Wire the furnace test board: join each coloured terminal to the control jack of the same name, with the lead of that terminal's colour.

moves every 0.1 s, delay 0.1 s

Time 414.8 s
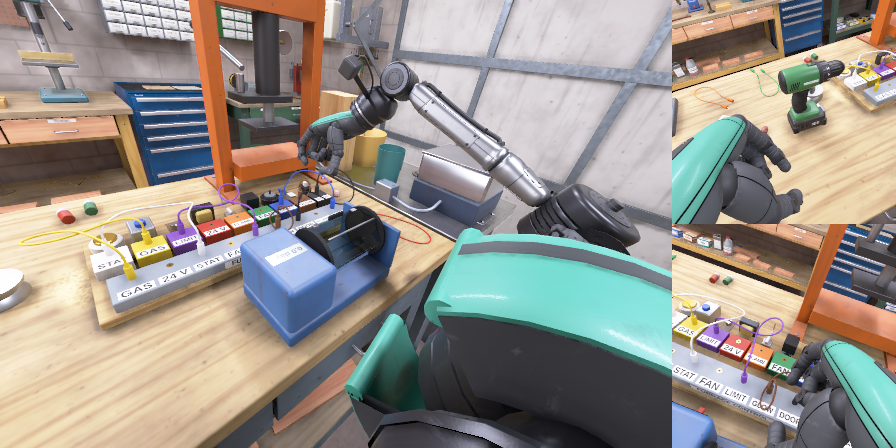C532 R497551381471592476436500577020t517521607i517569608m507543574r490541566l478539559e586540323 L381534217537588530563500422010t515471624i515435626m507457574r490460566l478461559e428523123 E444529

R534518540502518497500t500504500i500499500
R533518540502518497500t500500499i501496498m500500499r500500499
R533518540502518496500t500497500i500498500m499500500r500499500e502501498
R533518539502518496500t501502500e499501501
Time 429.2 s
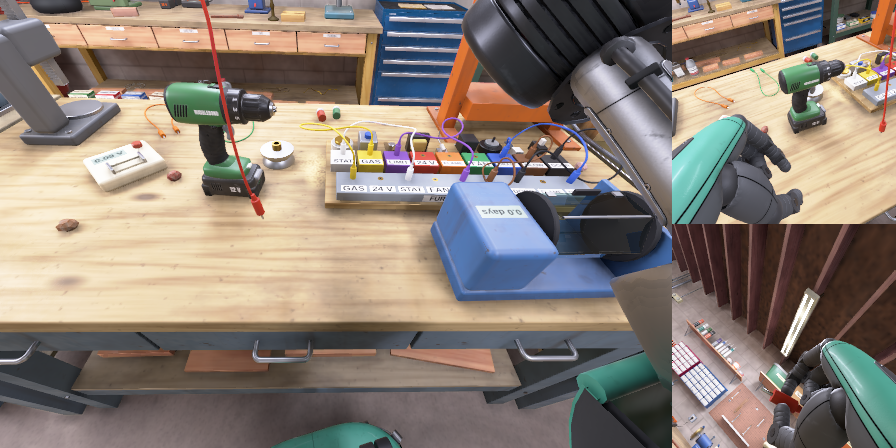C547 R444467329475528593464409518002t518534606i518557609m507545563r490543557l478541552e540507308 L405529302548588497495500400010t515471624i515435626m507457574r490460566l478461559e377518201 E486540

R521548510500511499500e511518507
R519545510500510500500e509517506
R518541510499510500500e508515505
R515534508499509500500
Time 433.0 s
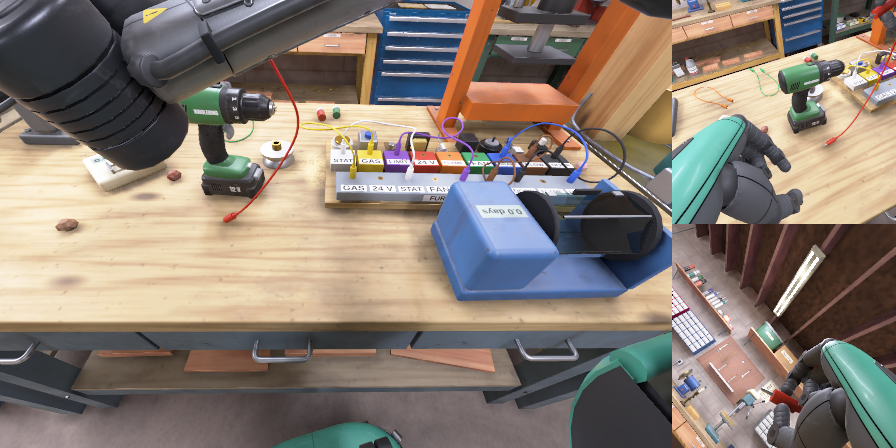C547 R460509336496537593463413533002t518534606i518557609m507544566r490542559l479540554e553491301 L405529302548588497495500400010t515471624i515435626m507457574r490460566l478461559e377517201 E486540

R502533492485492494500
R501534493484492494500
R501535493484492495500i501495497e513513507
R501535493483493496500e512512506
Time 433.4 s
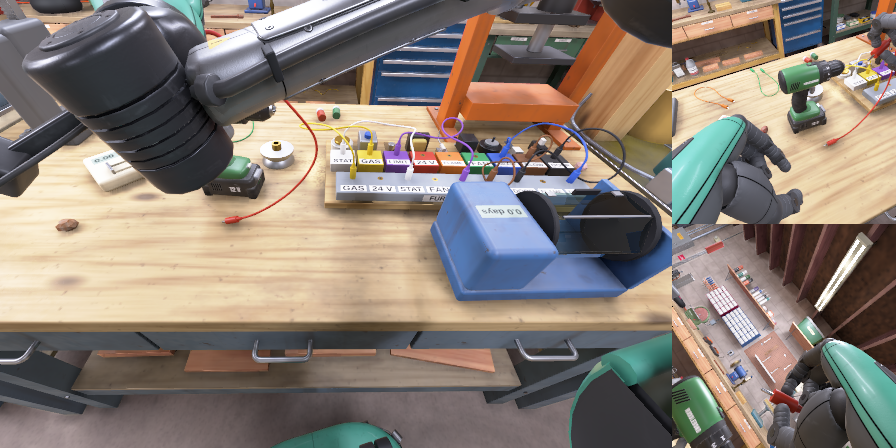C547 R460524332490557581452426546002t518534606i518557609m507544566r490542559l479540554e559496305 L405529302548588497495500400010t515471624i515435626m507457574r490460566l478461559e377518201 E486540

R501535493483493496500e510512505
R501535492483494496500t500504498r500500499l500501499
R501534493482494497500t500503499
R501534493482495497500i501496498
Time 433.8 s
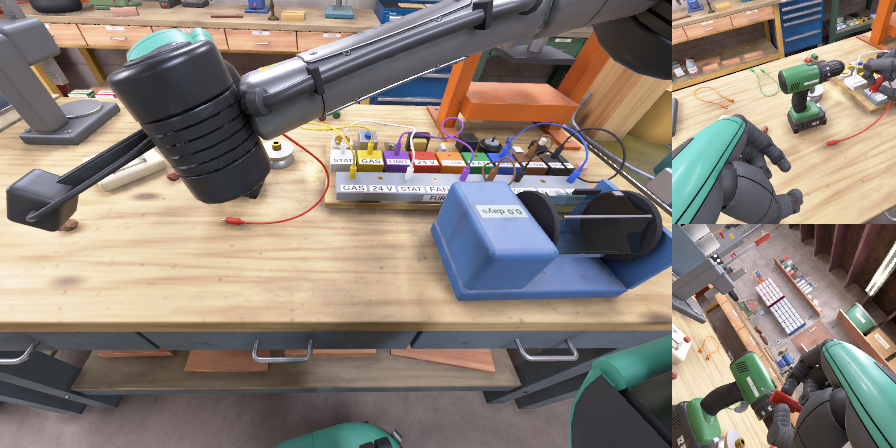C547 R460540328487576563443442558002t518534606i518557609m507544566r490542559l478541553e563502307 L405528302548588497495500400010t515471624i515435626m507457574r490460566l478461559e377517201 E486540

R501534494482496497500e507514505
R500535494482496498500l501499501e507515505
R500535494482496499500t500503498r500500501e507517505
R501535494482497499500e506515504
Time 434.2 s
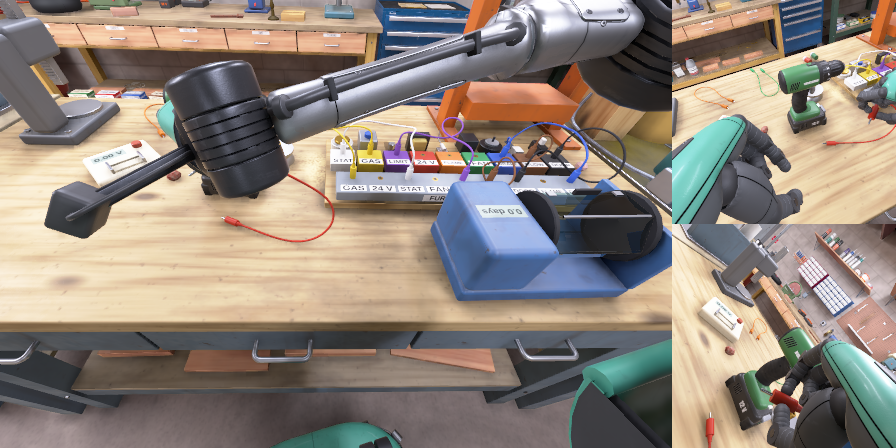C547 R460554325486589542438459566002t518534607i519557609m507544566r490542559l478541553e565507309 L405528302548588497495500400010t515471624i515435626m507457574r490460566l478461559e377517201 E486540

R501534494482498498500e504515505
R501530495483499499500
R501525496486500500500
R500518497490500500500m500500501
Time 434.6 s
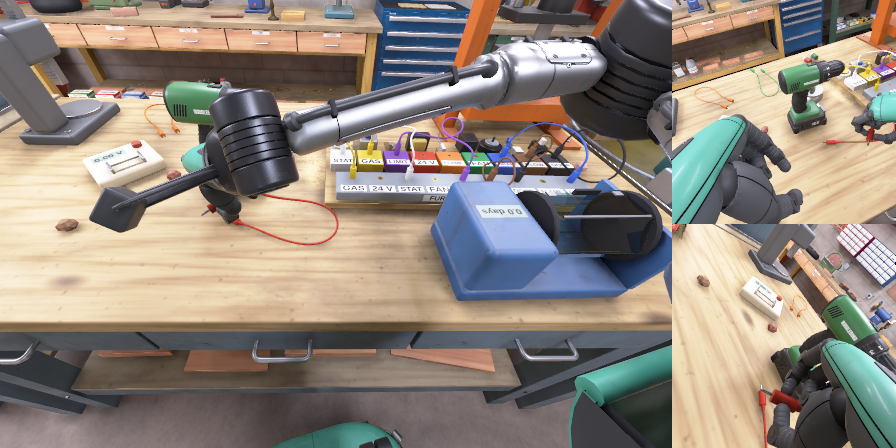C547 R461571321487598514435481573002t518534606i519557609m507544566r490542560l479540554e567516311 L405528302548588497495500400010t515471624i515435626m507457574r490460566l478461559e377517201 E486540

R500512498493500500500
R500506499
hold
hold
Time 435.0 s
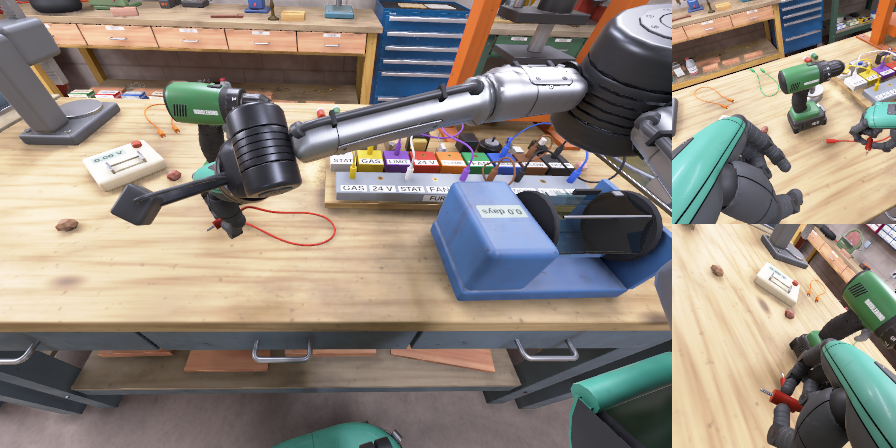C547 R461575320487599506435487575002t518534606i519557609m507544567r490542560l479540554e568518312 L405529302548588497495500400010t515471624i515435626m507457574r490460566l478461559e377517201 E486540

R500516496493500499500
R498533493487500499500e496514503
R495538492488500500500
R493535492492501500500
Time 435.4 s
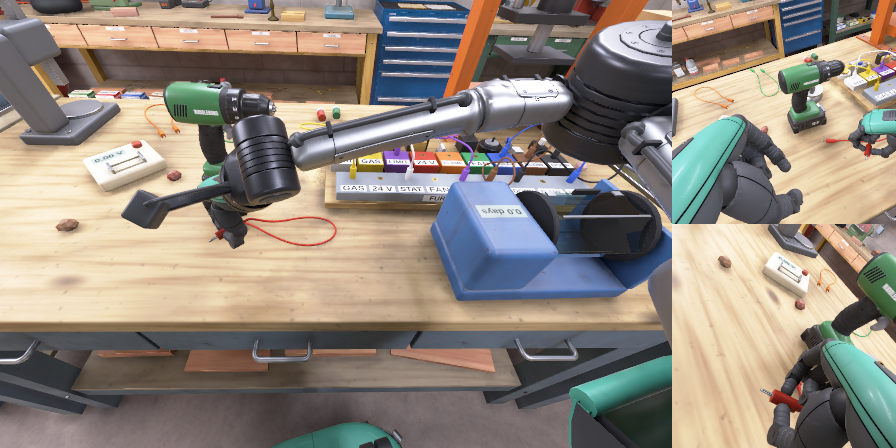C547 R460584318488599494435496576002t518534606i519557609m507544567r490542560l479540554e566524313 L405529302548588497495500400010t515471624i515435626m507457574r490460566l478461559e377518201 E486540

R492532491
R491526491
R494519494
R498514498t500502499i500497499
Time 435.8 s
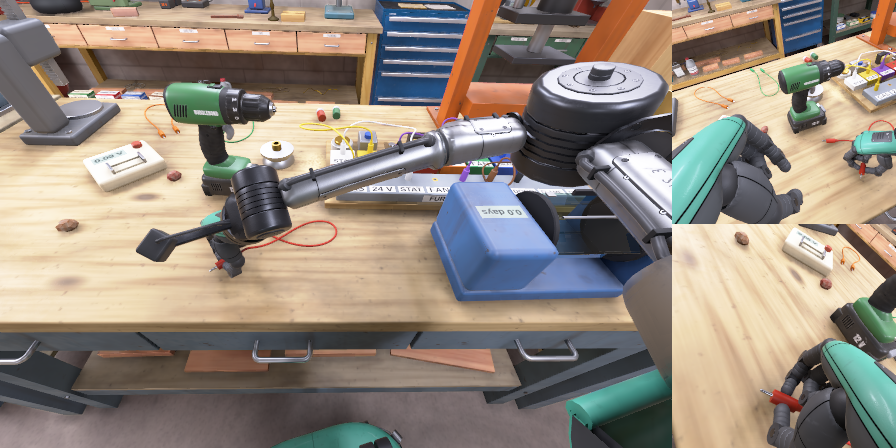C547 R456597314488599489435500576002t518534606i519557609m507544567r490542560l479540554e561531314 L405529302548588497495500400010t515471624i515435626m507457574r490460566l478461559e377518201 E486540

R500507500t500501500i500499500
Rt500499500i500501500
Rt500498500
Rt500498501i500502500
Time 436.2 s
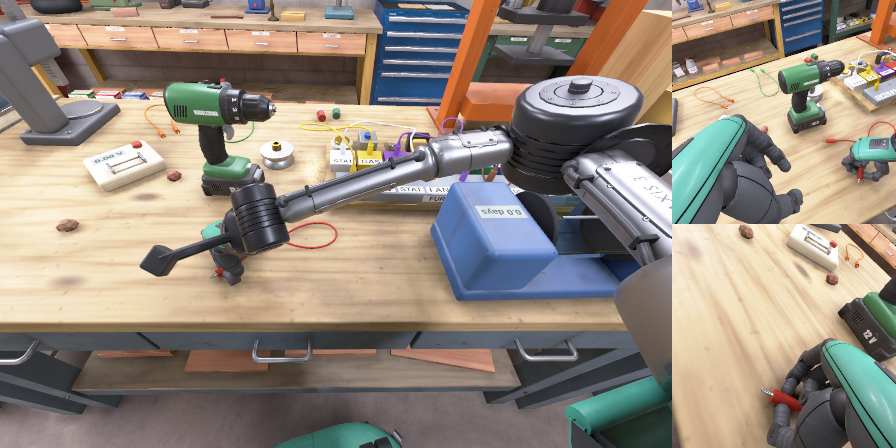C547 R456600314488599490435500576003t518533606i518558609m507544567r490542560l479540554e561532314 L405529302548588497495500400010t515471624i515435626m507457574r490460566l478461559e377518201 E486540

Rt500497501i500503500
Rt500494500i499508500m500500501r500500501l500500501
Rt500493501i499508500m500500504r500499503l500499502
Ri499507499m500499505r500498503l500499504
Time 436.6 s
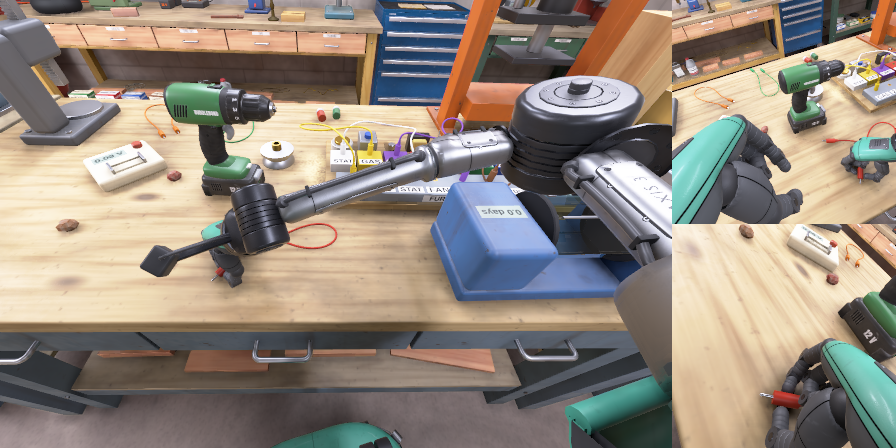C547 R456600314488599490435500576011t518528607i518563608m507544568r490542560l479540555e561532314 L405529302548588497495500400010t515471624i515435626m507457574r490460566l478461559e377518201 E486540

Rt499497500m500500505r500498503l500499504
Rt500501500i500499500m500500504r500499504l500500503
Rt500502499i500498500r500500503
R500499499t500505498i500495498m500500499r500501500l501501499
